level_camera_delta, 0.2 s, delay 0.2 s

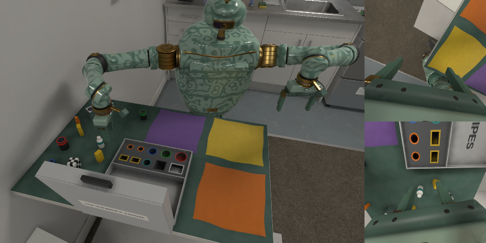R -286 668 634, -4 100 0, -2 0 -100, 52. L 462 590 713, 0 100 0, -100 0 -4, 110. Base. Camera 798, 1 69 73, 100 -1 0

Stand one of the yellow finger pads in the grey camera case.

R472520479499531497500 L500500500 B500500500
